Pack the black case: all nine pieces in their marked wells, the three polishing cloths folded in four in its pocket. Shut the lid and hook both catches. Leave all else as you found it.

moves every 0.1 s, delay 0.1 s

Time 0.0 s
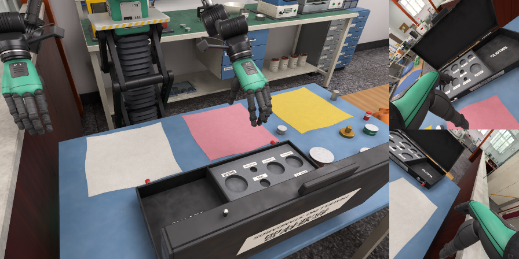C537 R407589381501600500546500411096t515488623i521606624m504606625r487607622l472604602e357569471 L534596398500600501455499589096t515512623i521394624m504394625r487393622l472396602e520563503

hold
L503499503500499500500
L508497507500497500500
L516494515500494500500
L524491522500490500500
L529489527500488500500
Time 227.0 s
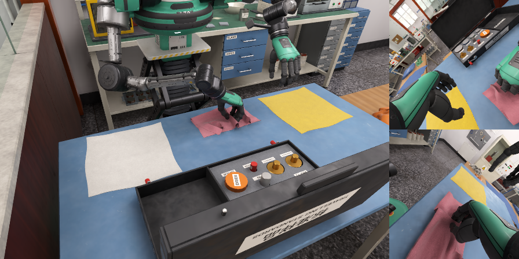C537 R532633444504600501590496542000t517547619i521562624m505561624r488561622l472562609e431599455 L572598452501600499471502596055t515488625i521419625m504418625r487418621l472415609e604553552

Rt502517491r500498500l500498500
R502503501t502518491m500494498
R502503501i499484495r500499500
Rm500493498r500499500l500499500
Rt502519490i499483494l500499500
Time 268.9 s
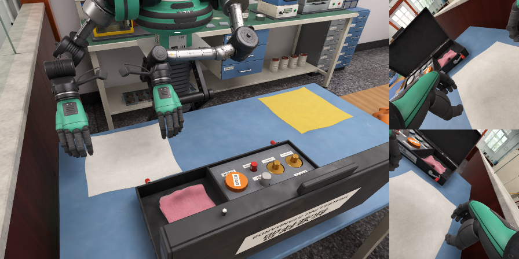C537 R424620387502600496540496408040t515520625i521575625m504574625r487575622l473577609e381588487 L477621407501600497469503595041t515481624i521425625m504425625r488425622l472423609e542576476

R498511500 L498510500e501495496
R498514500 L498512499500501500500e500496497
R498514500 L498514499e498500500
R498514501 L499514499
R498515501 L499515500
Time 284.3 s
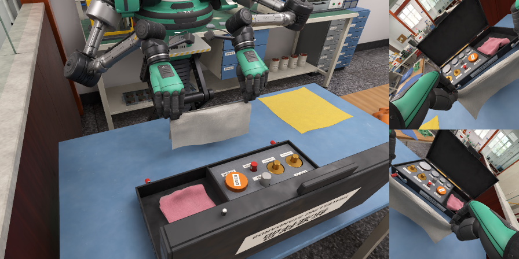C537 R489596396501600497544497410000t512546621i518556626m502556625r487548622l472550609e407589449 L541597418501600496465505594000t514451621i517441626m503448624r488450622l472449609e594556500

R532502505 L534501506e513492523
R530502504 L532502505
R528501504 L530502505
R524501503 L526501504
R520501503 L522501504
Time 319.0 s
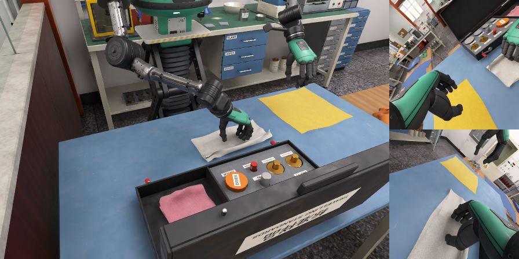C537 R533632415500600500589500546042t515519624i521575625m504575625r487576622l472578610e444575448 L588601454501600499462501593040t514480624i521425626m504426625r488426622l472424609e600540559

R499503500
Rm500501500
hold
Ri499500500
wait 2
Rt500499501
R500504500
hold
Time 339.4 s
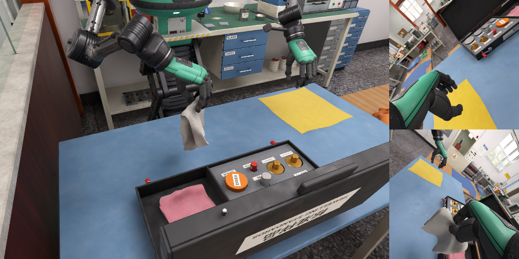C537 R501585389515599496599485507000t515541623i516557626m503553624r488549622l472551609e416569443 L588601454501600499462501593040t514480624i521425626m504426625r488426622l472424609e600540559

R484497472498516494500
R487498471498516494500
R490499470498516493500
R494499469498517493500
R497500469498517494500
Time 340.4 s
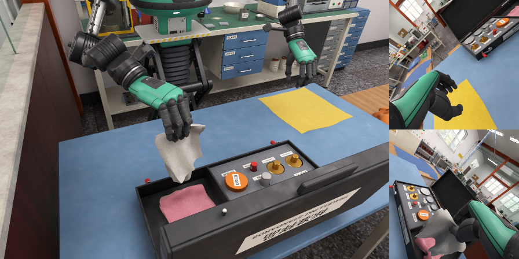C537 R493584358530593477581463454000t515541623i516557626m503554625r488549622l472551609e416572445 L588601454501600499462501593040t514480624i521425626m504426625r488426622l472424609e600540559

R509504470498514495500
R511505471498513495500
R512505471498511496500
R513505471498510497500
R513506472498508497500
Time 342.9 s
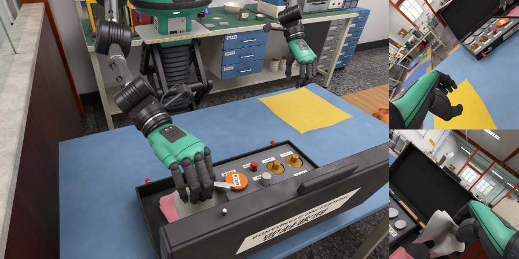C537 R505592325532588465558452434000t515541623i516557626m503554625r488549622l473550609e441558434 L588601454501600499462501593040t514480624i521425626m504426625r488426622l472424609e600540559

R499515495
R499517497501500501500
R498518500501500502500
R498516503501499502500
R496515507502499502500
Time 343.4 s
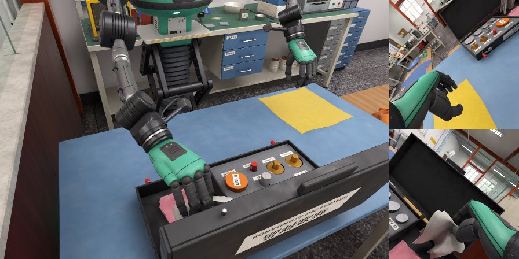C537 R505600323530589466559455433000t515541623i516557626m503554625r488549622l473550609e446552431 L588601454501600499462501593040t514480624i521425626m504426625r488426622l472424609e600540559

R496513510
R494512513502500502500
R494511514502500502500
R494510514502500502500
R494510514502499501500
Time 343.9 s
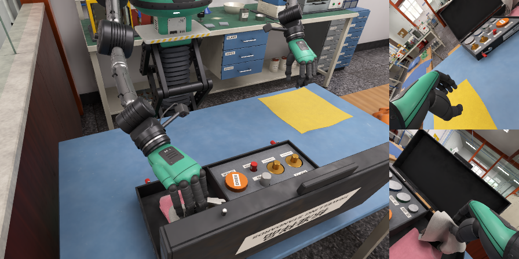C537 R502607328527591469561459433000t515541623i516557626m503554625r488549622l473550609e442560435 L588601454501600499462501593040t514480624i522425626m504426625r488426622l472424609e600540559

R494510513502499501500
R494511513502500502500
R495512513502500502500
R495512512502499502500
R495512512
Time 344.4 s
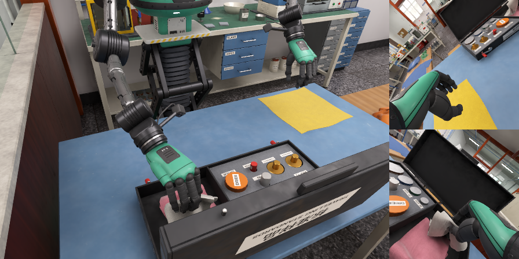C537 R500613335525593473563463432000t515541623i516557626m503554625r488549622l473550609e437568440 L588601454501600499462501593040t514480624i521425626m504426625r488426622l472424609e600540559

R495512512501500501500
R495513512
R495511510
R496510508
R497508507
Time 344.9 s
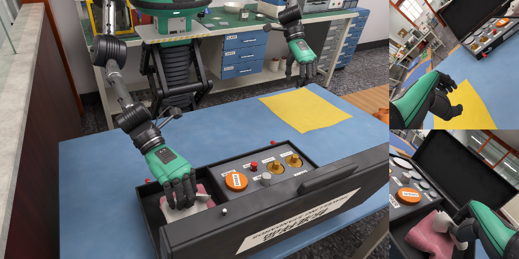C537 R497619341524594474564465431000t515541623i516557626m503554625r488549622l473550609e433573444 L588601454501600499462501593040t514480624i521425626m504426625r488426622l472424609e600540559

R498505505
R499503503
hold
hold
hold
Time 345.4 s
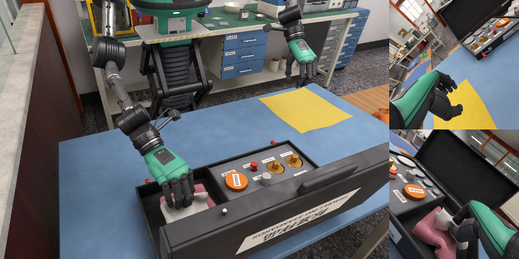C537 R496622344524594474564465431000t515541623i516557626m503554625r488549622l473550609e431575446 L588601454501600499462501593040t514480624i522425626m504426625r488426622l472424609e600540559

hold
R499500501
R498502503
R498503504500499500500
R498504504
R498503504499500499500
R498504505
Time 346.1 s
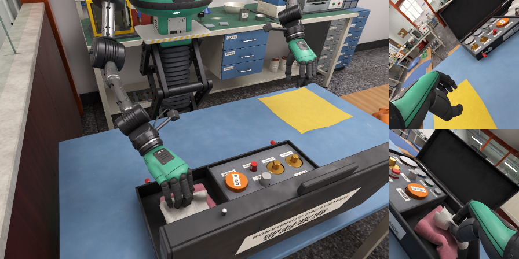C537 R495623345524594474564465432000t515541623i516557626m503554625r488549622l473550609e430575447 L588601454501600499462501593040t514480624i521425626m504426625r488426622l472424609e600540559

R498504505499500499500
R498502504
R499501502
hold
hold
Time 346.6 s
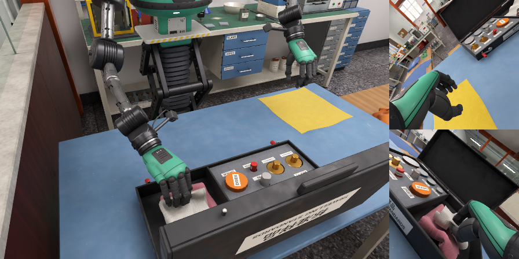C537 R495624347525593473564463432000t515541623i516557626m503553625r488549622l473550609e429577449 L588601454501600499462501593040t514480624i522425626m504426625r488426622l472424609e600540559

hold
Rt504524489i503481492m501494497r500501500l499502500
Rt502510496i504491496m501499499r500506500l498507500
Rt501497501i505499499m501503501r500507500l500509500
Rt500495502i504501500m501504501r500507500l500508500
Rt499494502i502501500m500503501r500505500
Rt499495501m500502500r500504500l500503500
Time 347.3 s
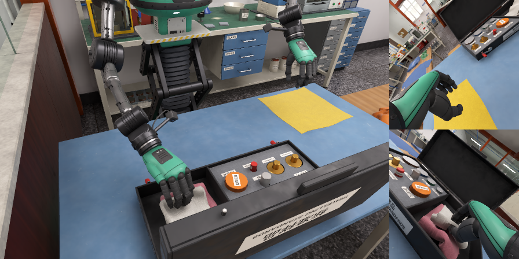C537 R495624347525593473564463432003t516539624i521557625m504556625r488555622l472558609e429577449 L588601454501600499462501593040t514480624i522425626m504426625r488426622l472424609e600540559

Ri500503500m500503500r500504500l500503500
R500499500
hold
hold
Rt500498500i500502500m500502500r500502500l500503500
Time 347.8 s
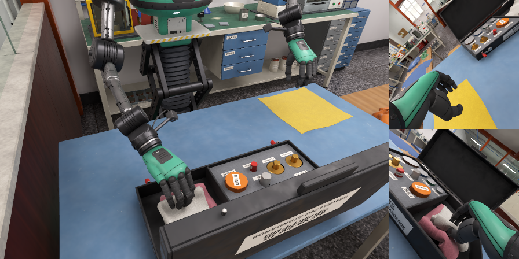C537 R495624347525593473564463432012t515534625i521560626m504560626r488560622l472562609e429577449 L588601454501600499462501593040t514480624i521425626m504426625r488426622l472424609e600540559

hold
hold
hold
hold
Rr500501500
R500499500t500498500i500502500m500502500r500502500l500502500
Rr500502500
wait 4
Rt500497500i500502500m500502500r500502500l501502500
R500499500
hold
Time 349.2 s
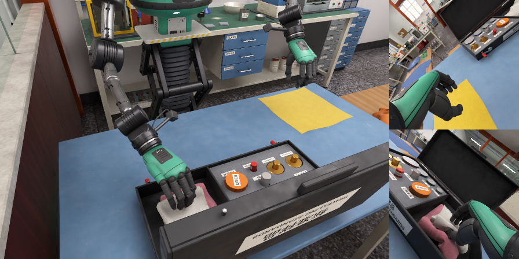C537 R495624347525593473564463432021t515529625i521565626m504565626r488565622l472568609e429577449 L588601454501600499462501593040t514480624i521425626m504426625r488426622l472424609e600540559

hold
hold
Rr500501500
Rt500498500i500502500m500502500r500503500l500502500
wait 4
R500499499
Rt501498500i500503500m500502500r500502500l500502500
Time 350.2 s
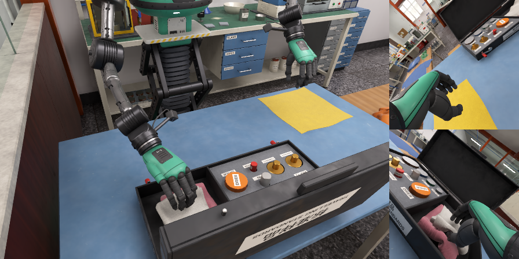C537 R495624347525593473564463432028t514525625i521568626m504568626r488569622l473570609e429577449 L588601454501600499462501593040t514480624i521425626m504426625r488426622l472424609e600540559

hold
Ri500502500
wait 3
R500498500
R500496500
R500493501t500499500i500501500m500502500r500501500l500502500
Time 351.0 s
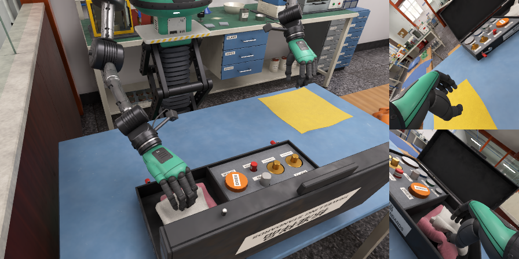C537 R495623346525593473564463432032t515523625i521570626m504570626r488571622l473572609e429577449 L588601454501600499462501593040t514480624i521425626m504426625r488426622l472424609e600540559

R499491502i500500499m500501500r500500499l500501500
R499488502t500498500i500502500m500502500r500502500l500502500
R499485502t500499500i500501500m500500499r500501500l499500500
R499481502t500498499i500502500m500502499r500502500l500502500
R498479502t500499500m500501500r500501500l500501500
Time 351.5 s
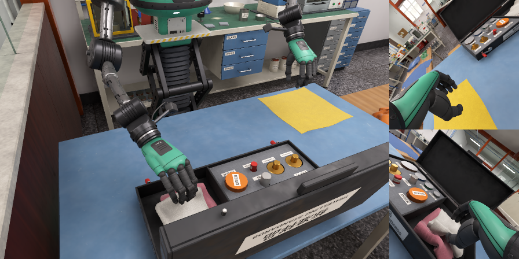C537 R494616348525593473564463432035t515522625i521572625m504571625r488573622l472574609e427578450 L588601454501600499462501593040t514480624i521425626m504426625r488426622l472424609e600540559

R499477502t500497500i500502500m500503500r500502500l500503500
R499476503t500498500i500502500
R499478503t500498500i500503500m500503500r500502500l500503500
R499480502i500501500m500501500l500501500
R499485502t500498500i500502500m500502500r500502500l500502500
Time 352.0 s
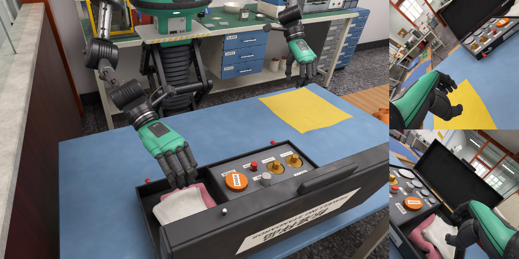C537 R494606349525593473564463432041t515519624i521575625m504575625r488575622l472577609e424577450 L588601454501600499462501593040t514480624i521425626m504426625r488426622l472424609e600540559

R499488502r500502500
hold
hold
R500499500
R500499500
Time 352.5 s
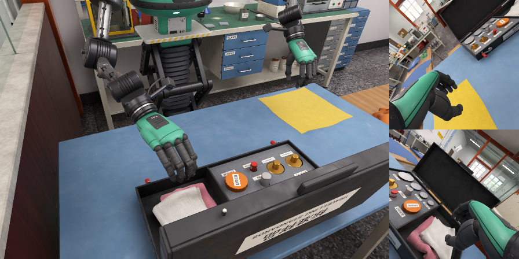C537 R494602349525593473564463432044t515518624i521576625m504576625r487577622l472579609e423577449 L588601454501600499462501593040t514480624i522425626m504426625r488426622l472424609e600540559

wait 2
B499501500
B497506500
B493514500
B488522500
B484529500
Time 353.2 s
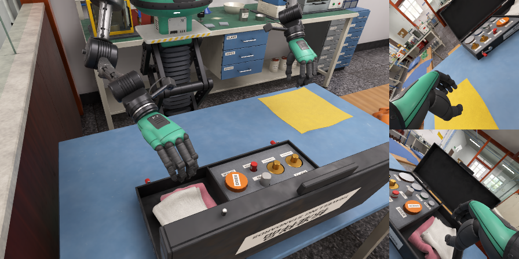C537 R495603352525593474564463432044t515518624i521576625m504576625r487577622l472579609e427577454 L590601456501600499462501593040t514480624i522425626m504426625r488426622l472424609e604540564

B481535500
B479540500
B478542501
B478542501
B479540500
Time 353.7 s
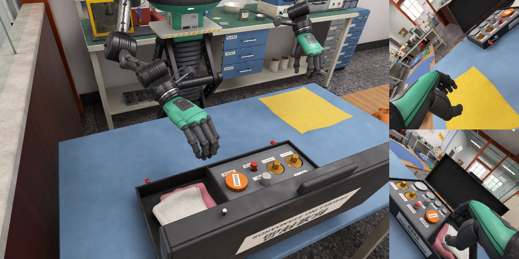C537 R508602368525593473564463432044t515518624i521576625m504576625r487577622l472579609e438577468 L603601473501600499462501593040t514480624i521425626m504426625r488426622l472424609e615540578

B480537500
B482533500
B486527500
B490519500
B494511500
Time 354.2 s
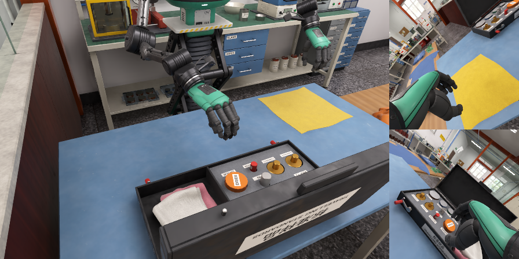C537 R521602385525593473564463433044t515518624i521576625m504576625r487577622l472579609e451577484 L616601490501600499462502593040t514480624i521425626m504426625r488426622l472424609e628540594

hold
hold
hold
hold
hold
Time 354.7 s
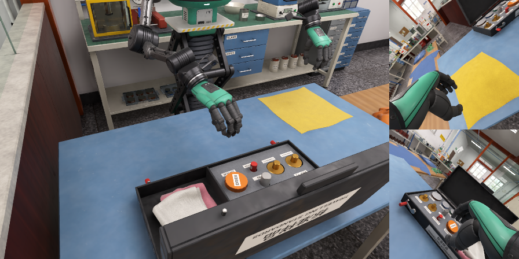C537 R523602386525593473564463432044t515518624i521576625m504576625r487577622l472579609e453577487 L617601491501600499462501593040t514480624i522425626m504426625r488426622l472424609e630540597

hold
hold
hold
R502500503t500499500i500501500l500501500 L501500499t501501500m500499500r500499500l500499500
R506499509t500498500m500501500r500501500 L503500498t501502500i500499500m500498500r500498500l500498500
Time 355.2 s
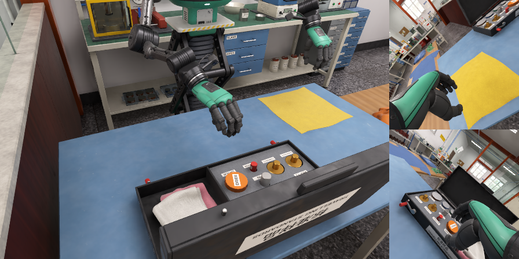C537 R523602387525593473564463432044t515518624i521576625m504576625r487577622l472579609e453577487 L618601491501600499462501593040t514480624i521425626m504426625r488426622l472424609e630540597

R512498518i500501500 L506501496
R517498525i500501500m500502500r500502500l500501500 L509502495t500502500i499498500m500498500r500498500l500498500
R523499533501501501500i500501500m500501500 L512504493
R528499538503502502500t500499500i500502500m500501500l500502500 L514505491t500502501i500498500m500498500r500498500l500498500
R532499541504504503500r500501500 L514507489
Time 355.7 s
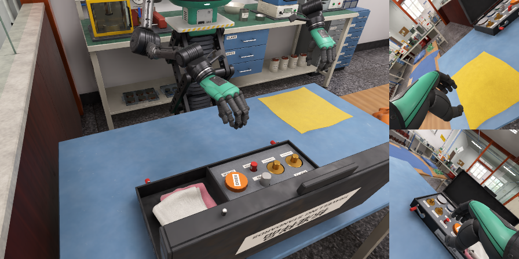C537 R530601397525593473564464432047t515516624i521577625m504578625r487578622l472580610e454581492 L621602489501600499462501593044t515482624i521424626m504424626r487423622l472421609e629542595

R533499541505505504500t500498500m500501500r500501500 L515509490t500502500i500498500m500498500r500498500l500498500
R534501541506505504500m500501500e517506509 L514510490
R535501540507505504500i500501500m500502500r500501500l500501500e512500500 L513512491
R535502539507506505500r500501500e510495492 L511513492t500501500i500499500m501499500r500499500l500499500
R536503538507506505500t500499500i500502500r500502500l500502500e512491486 L510514492500500500500t500502500i500498500m501498500r500498500l500498500
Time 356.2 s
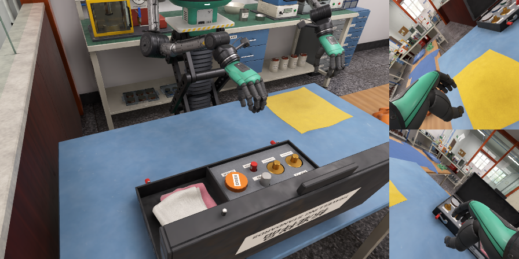C537 R547602418517597481560474424050t515514624i521579625m504579625r487580622l472582610e462585498 L629607484500600499462501593048t515485624i521422626m503421626r487421622l472419610e628549591

R536506538507506505500i500501500e515489483 L509516493
R537508537508506505500t500498500i500501500m500501500e519486482 L508517494t500502500i500498500m500498500r500498500l500498500
R537509536507506505500i500501500e524485483 L507517495
R537511535507506504500m500502500r500501500l500501500e531489493 L506517495t500502500i500498500m500499500r500498500l501499500
R537516534506505504500i500501500m500501500 L504518496r500499500
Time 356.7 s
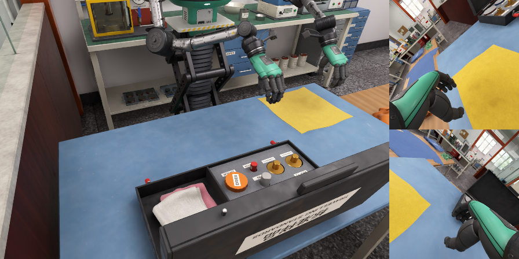C537 R565605438506599491552490415053t515513624i521581625m504581625r487581622l472584610e471579490 L633615480500600499462501593053t515487624i521419626m504419626r487419622l472416610e626554587

R536520532505504503500t500499500i500501500m500501500r500501500 L503518497m500499500r500499500l500499500
R531528529503503502500r500501500 L503519498
R525534523502502501500e519495505 L502519499
R515536515e508492494 L501516499
R506532506e502494493 L500513499
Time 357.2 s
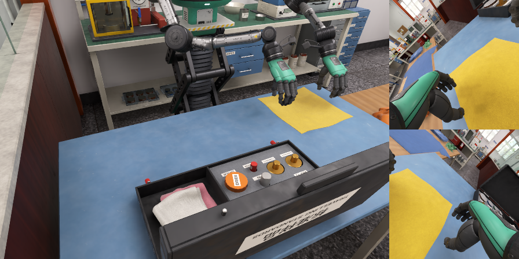C537 R582618454500600499547499412055t514512624i521582625m504582625r487583622l472585610e487577495 L635625479500600499462501593055t515488624i521418626m504418626r487418622l472415610e624559585

R501524502 L499509499
R500514501 L499505500
R500506501
hold
hold
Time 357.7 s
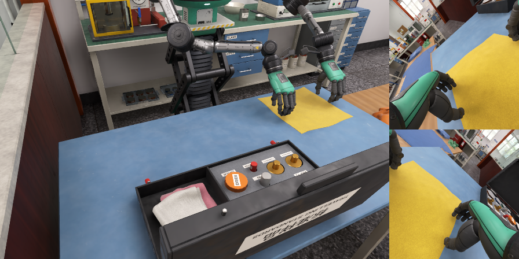C537 R584629456500600499546499411056t514512624i521582625m504582625r487583622l472585610e488576494 L635629479500600499462501593055t515488624i521418626m504418626r487418622l472415610e623561584

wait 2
R500501500 L500501500
R501503500e500497495 L501503500
R501505500e500496494 L501505500
R500506499e500496495 L500506500
R500505499e501497498 L499505500
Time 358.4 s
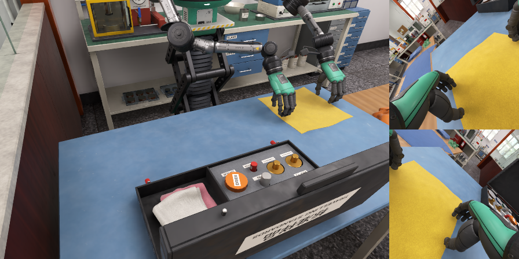C537 R585630456501600499547499412056t514512624i521582625m504582625r487583622l472585610e488575492 L636631479500600499462501593055t515488624i521418626m504418626r487418622l472415610e622562584

R500504500 L500504501
L500502501
hold
hold
hold
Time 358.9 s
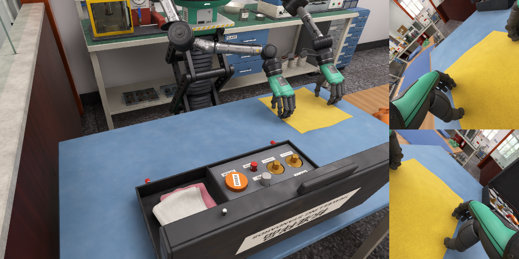C537 R585632456501600499546499411056t514512624i521582625m504582625r487583622l472585610e488575492 L635632479500600499462501593055t515488624i521418626m504418626r487418622l472415610e622562584

L500500500
R500502500 L500502500
R500503500 L500503500
R500504500 L500503500
R500504500t501500500 L500504500
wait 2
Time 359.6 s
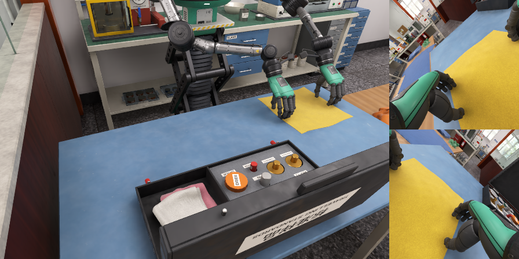C537 R585632455501600499546499411056t514511624i521582625m504582625r487583622l472585610e488575492 L635633479500600499462501593056t515489624i521418626m504418626r487418622l472415610e621562583

hold
hold
Rt502500500 Lt501500500
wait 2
L500504500m499499500
R500504500500500500500 L500504500501500500500
Rt502500501
R500504500501500501500 L500505500501500501500
hold
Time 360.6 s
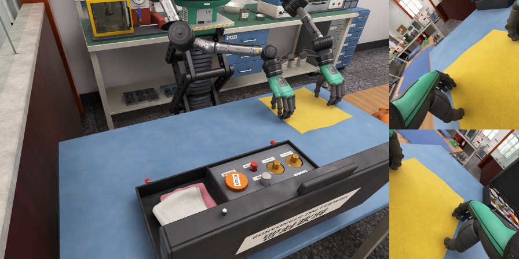C537 R585632455501600500547499412056t514511624i521582625m504582625r487583622l472585610e488575492 L635633478501600500462500593056t515489624i521418626m504418625r487418622l472415610e621563583

hold
Rt502499500m500501501 Lm500498500
Lt502499501
hold
Li501499499
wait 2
Rm501501501 L500504501501500500500
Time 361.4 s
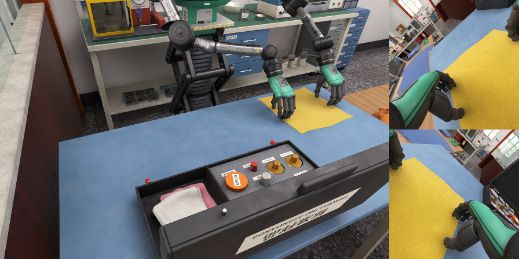C537 R585632455500600500547500412056t515511625i521582625m504582625r487583622l472585610e489574492 L635633478500600500462500593057t515489625i522418625m504417625r487418622l472415610e622562582

Rt500502500i500498500m500499500r500496500l501496500 Lt501500500i499501501r500504500l500504500
Rt500510499i500495500m500497500r500494500l501494500 L500505500501500501500t501491499i499506500m500503500r500505500l500505500
Rt501517498i500491499m500495499 Lt501481497i499511500m500505500
Rt501519497i500491499m500494499r500496500l500496500 Lt502475495i500514498m500508499r500503500l500503500
Rt501518497i499490499m500493499r500495500l500495500 Lt501476494i500515498m500510499r500505500l500505500
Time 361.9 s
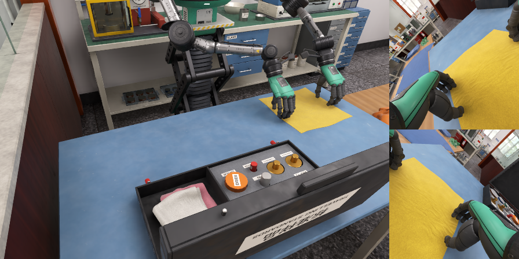C537 R585632456500600500547500412046t515518624i521577625m504580625r487578622l473579610e489574492 L636633478499600501462499593046t516481624i521422625m504419625r487422622l472420610e622562582

Rt500508499m500494500r500493500l500494500 Lt500490498i500509499m500508500r500508500l500507500
Rt500501500i500496500r500493500l500493500 Lt500499500i500504500r500506500
R499504500t500496502m500496501r500494500l500494500 Lt499510503i500497501m500499501r500501500l500501500
Rt499495502r500495500l500495500 Lt499517504i500492502m500496502r500496500l500496500
Rt499495502i500500501m500499501 Lt499517504i500491502m500495502r500495500
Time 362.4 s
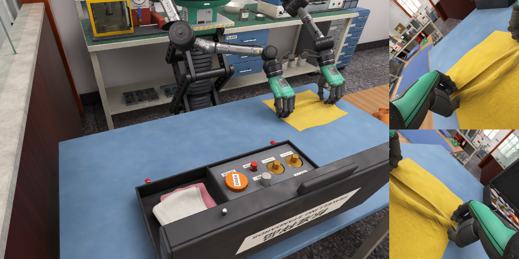C537 R585633455500600500547500412023t516532622i521568624m504571624r487569622l473571610e489574492 L636633478499600501462499593018t516464621i521434624m504430624r487429622l472427610e621563582

R499505500m500499501r500497500l500497500 Lt499512502i500490502m500495502
L500505501501500500500t499507501i500492501m500495501
Rr500498500l500498500 Lt500505500i500493500
Rm500499500r500498500l500498500 Lt500504500i500494500m500496501
R498505500t500496501r500499500l500499500 Lt500499500i500499500m500499500r500503500l501501500
